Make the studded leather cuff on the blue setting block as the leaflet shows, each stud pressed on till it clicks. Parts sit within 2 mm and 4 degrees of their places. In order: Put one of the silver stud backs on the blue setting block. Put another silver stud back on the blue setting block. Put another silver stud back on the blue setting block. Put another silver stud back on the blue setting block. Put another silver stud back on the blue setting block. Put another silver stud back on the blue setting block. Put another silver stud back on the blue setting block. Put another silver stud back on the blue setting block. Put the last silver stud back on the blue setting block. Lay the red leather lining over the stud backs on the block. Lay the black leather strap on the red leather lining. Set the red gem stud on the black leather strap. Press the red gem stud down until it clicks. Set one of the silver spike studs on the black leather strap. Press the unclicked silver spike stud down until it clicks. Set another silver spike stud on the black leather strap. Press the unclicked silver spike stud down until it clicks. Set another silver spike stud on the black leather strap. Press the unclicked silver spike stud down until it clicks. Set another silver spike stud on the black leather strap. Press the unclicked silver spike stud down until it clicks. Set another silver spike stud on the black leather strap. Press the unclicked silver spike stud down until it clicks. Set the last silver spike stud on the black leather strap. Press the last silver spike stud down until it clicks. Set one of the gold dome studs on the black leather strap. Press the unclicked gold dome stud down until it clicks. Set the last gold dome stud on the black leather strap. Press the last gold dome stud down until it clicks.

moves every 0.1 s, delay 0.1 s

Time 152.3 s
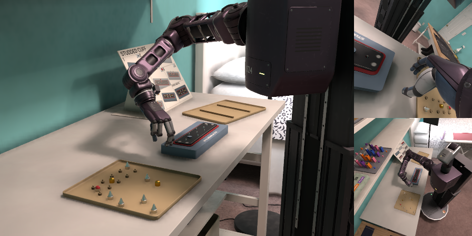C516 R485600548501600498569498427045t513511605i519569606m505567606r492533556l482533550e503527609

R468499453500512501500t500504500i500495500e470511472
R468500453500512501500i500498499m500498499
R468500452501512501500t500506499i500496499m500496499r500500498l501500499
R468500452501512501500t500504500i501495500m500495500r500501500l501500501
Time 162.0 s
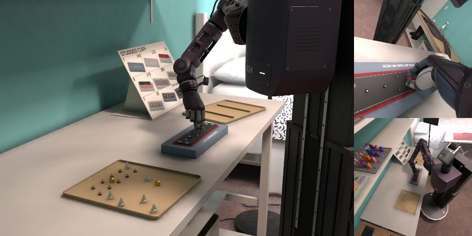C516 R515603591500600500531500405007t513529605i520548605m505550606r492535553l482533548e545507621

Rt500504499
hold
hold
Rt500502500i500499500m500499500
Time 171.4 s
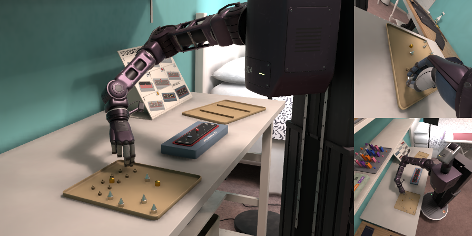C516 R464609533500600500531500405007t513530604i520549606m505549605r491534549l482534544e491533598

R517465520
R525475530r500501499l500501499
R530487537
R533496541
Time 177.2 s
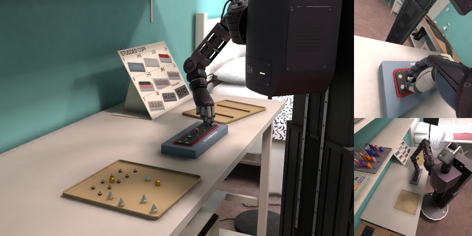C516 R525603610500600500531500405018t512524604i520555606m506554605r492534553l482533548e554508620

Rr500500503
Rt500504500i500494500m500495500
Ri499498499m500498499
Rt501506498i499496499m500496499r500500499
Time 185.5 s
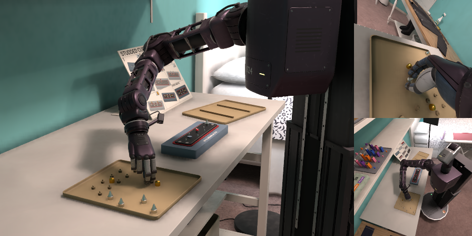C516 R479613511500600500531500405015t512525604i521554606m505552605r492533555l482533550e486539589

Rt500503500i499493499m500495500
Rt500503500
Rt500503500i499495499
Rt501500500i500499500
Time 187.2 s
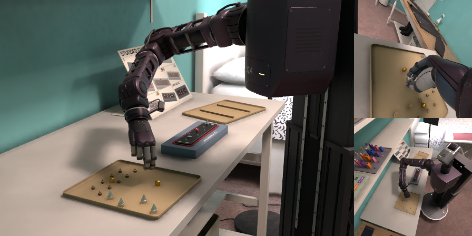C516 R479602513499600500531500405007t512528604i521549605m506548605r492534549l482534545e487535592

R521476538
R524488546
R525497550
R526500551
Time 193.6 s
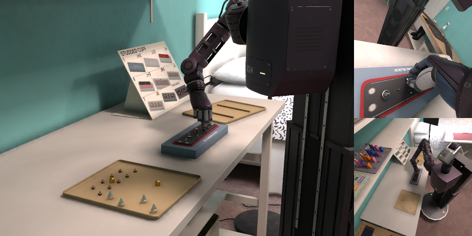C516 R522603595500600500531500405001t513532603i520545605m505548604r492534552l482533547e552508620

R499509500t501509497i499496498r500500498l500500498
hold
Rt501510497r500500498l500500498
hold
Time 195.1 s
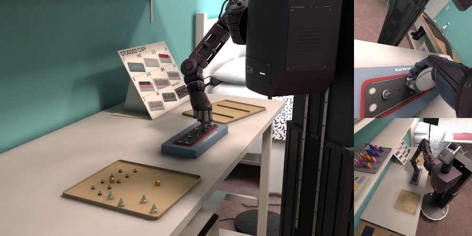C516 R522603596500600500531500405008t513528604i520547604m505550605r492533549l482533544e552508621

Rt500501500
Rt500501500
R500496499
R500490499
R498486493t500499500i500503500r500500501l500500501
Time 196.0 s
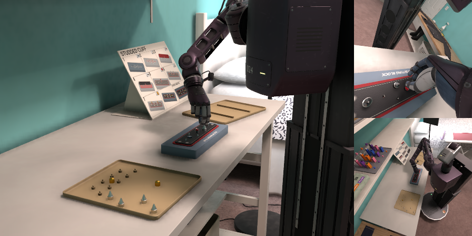C516 R519598587500600500531501405014t513526604i520552605m505553605r492533551l482532547e553505620

R481498448t500499500m500501500r500501503l500500502
R481499448499500500500r500500502
R482500448t500499500i500501500
R482500447l500500501
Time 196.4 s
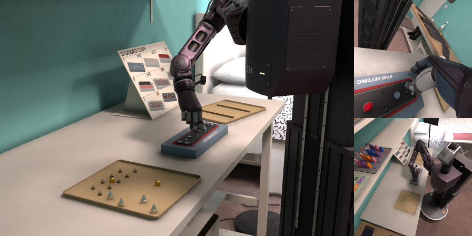C516 R510597564500600500531500405016t513525604i520554605m505554605r492534555l482532549e535511621

R481499447t500499500m500501500
R481499447
R482500447
R482500448
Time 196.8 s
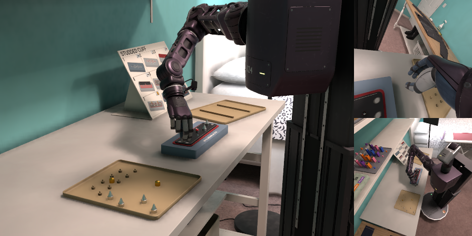C516 R503597545500600500531500405018t512524604i520554605m505555605r492534555l482532550e520518617

R482499448i500501500
R482499448e454519468
R482500448500500500500t500499500
R482500448
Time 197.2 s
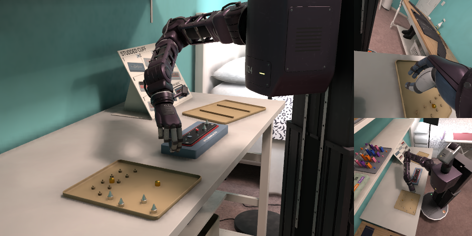C516 R495597524500600500531500405018t512524604i520555605m505555605r492534555l482532550e500527607

R482500449m500501500
R482499449
R483499449
R483501449e474507454
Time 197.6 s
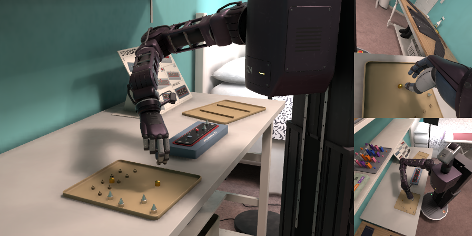C516 R486597500501600500531500405019t512523604i520555605m505556605r492534555l482532550e481535584

R483504451
R486510458
R490515469
R494518482
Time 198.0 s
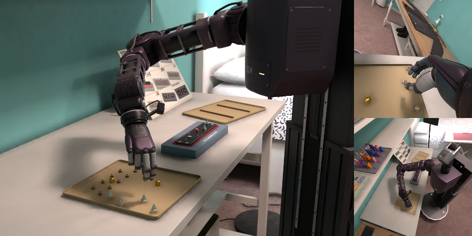C516 R480600484501600500531500405020t512523604i520555605m505556605r492534555l482532550e475537570

R498516492
R500511498
hold
hold
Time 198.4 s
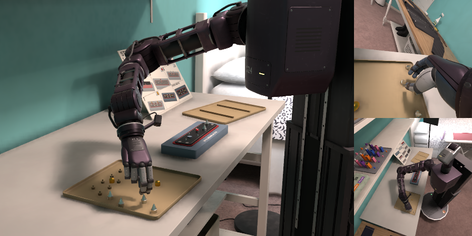C516 R478605480500600500531500405020t512523604i520555605m505556605r492534555l482532550e474542564

hold
hold
hold
R502499500
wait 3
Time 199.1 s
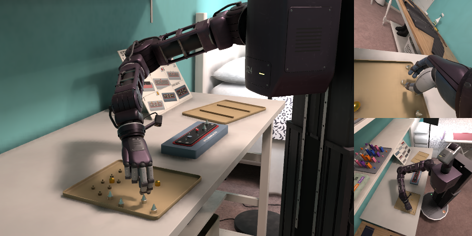C516 R479605481500600500531500405020t512523604i520555605m505556605r492534555l482532550e474542565

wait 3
R501504500
R501508500
R501512500
R501514499
R501513499
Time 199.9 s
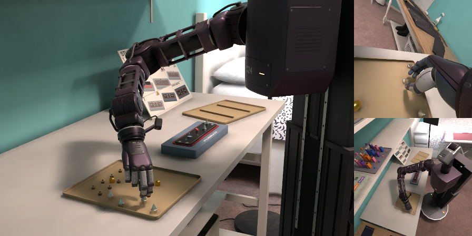C516 R479608481500600500531500405020t512523604i520555605m505556605r492534555l482532550e475543564

R501510500
hold
R501502500
hold
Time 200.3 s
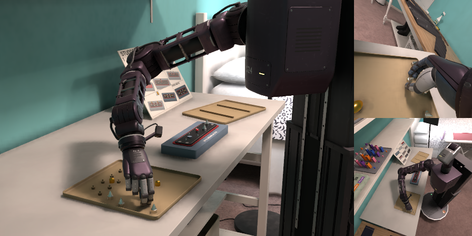C516 R479613481500600500531500405020t512523604i520555605m505556605r492534555l482532550e475546564

Rt500505500i500494500m500496500
hold
Rt500505500i500494500m500496500
Rt500505500i500495499m500496500
Rt500501500m501500500
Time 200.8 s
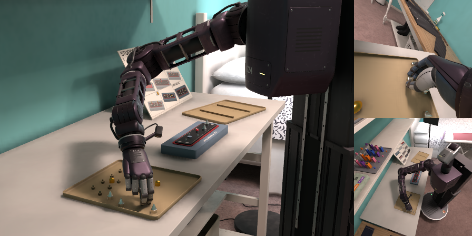C516 R479613481500600500531500405011t512528605i520552606m505552605r492534555l482532550e475546564

Rt501505498i499495498m500498499l500501499
Rt501507497i499495498m500497498r500500497l501500498
hold
Rt501506498m500497499l501500498
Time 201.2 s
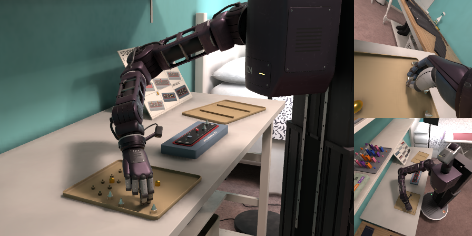C516 R479613481500600500531500405007t513530604i520549605m505550604r492534554l482533549e475546564

Ri499495499r500500498l500500498
Rr500500498l500500498
hold
Rr500500498l500501498
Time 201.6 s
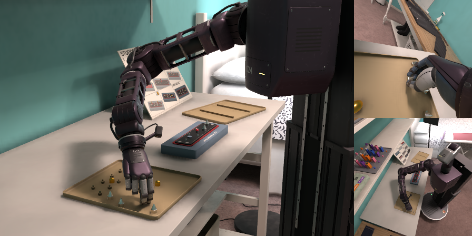C516 R479613481500600500531500405007t513530604i521549606m505550604r492534551l482533546e475546564

R501499499
R501494499
R501486500
R502473503r500501499l500501499
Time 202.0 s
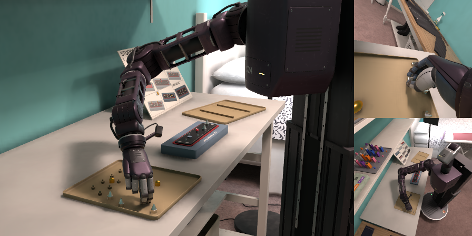C516 R479611481500600500531500405007t513530604i521549606m505550604r492534549l482534545e475544564

R504463508e496477514
R507463519500501500500
R511469531
R514481543500502500500
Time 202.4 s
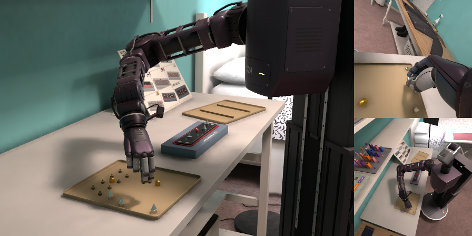C516 R480597487500600500530500405007t512530604i521549606m505550604r492535549l482535544e476536574

R516491550500502500500
R517498551501502499500
R517500551501502499500
R517501552501502500500
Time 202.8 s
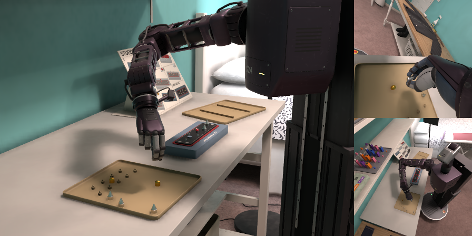C516 R487594507500600500528500404007t512530604i521549606m505550604r492535549l482535544e487531594

R517501552500502500500
R516500552500502500500
R516500551501502499500
R516500552501502499500
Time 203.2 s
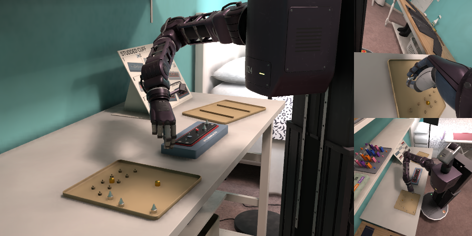C516 R493594526499600499525499403007t512530604i521549606m505550604r492535549l482535544e501526608

R516500551501502500500
R516500552501503500500
R516500551e550479515
R515501552500502500500
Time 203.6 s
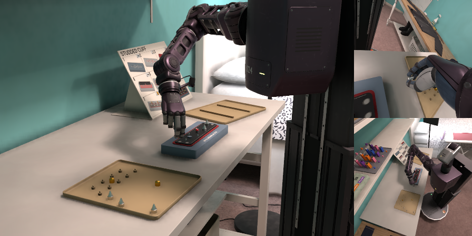C516 R500594548499600500521500402007t512530604i521549606m505550604r492535549l482535544e523516618

R515501550500502500500
R515500551501502500500
R515500551501502499500
R515500551
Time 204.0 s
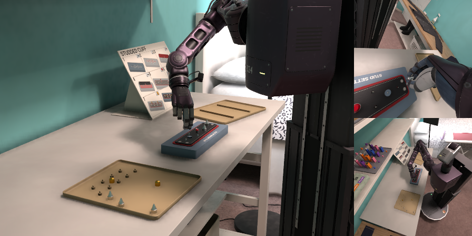C516 R507594573499600500517500402007t512530604i521549606m505550604r492535549l482535544e546507621

R515501551501502500500
R514505547
R512509540501502500500
R507511526
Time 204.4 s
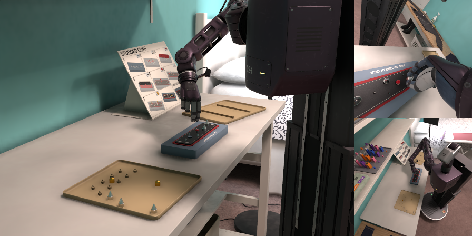C516 R514595593499600500515500401007t512530604i521549606m505550604r492535549l482535544e556506620

R503511513
R501507504
hold
hold
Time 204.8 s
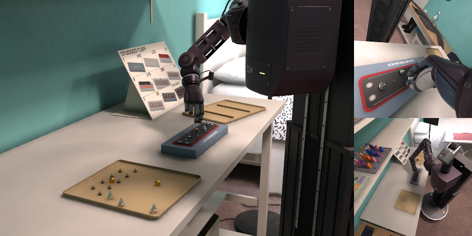C516 R516599599499600500514500401007t512530604i521549606m505550604r492535549l482535544e556508620

hold
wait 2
R498500498
hold
R498500498
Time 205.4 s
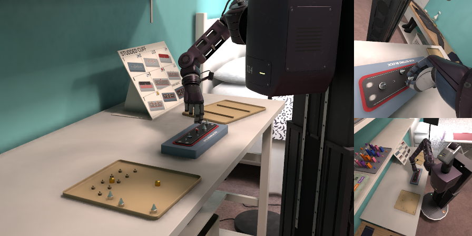C516 R516599599499600500514500401007t512530604i521549606m505550604r492535549l482535544e555508620

hold
hold
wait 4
R500504500
R500508501499500499500
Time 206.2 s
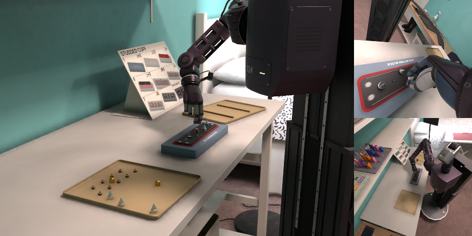C516 R515599599499600500514501401007t512530604i521549606m505550604r492535549l482535544e555508620

R499509500
R499508500
R500507499
R500505499
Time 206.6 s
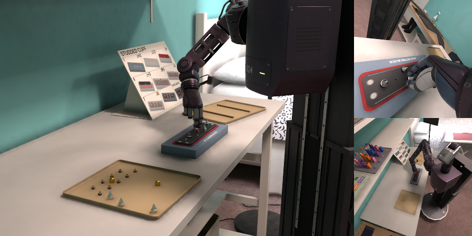C516 R515603599500600499514499401007t512530604i521549606m505550604r492535549l482535544e553511621

hold
hold
Rt502506499r500501499
hold
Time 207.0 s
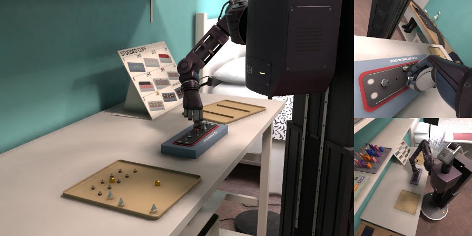C516 R515604599500600499514499401007t513530604i521549606m505550604r492535548l482535544e552511621

hold
hold
hold
R500501499
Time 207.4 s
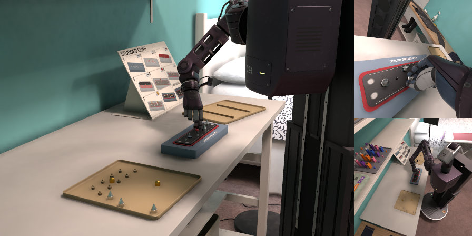C516 R515604599500600499514499401007t513530604i521549606m505550604r492535548l482535544e552511621

hold
R500500499
hold
hold
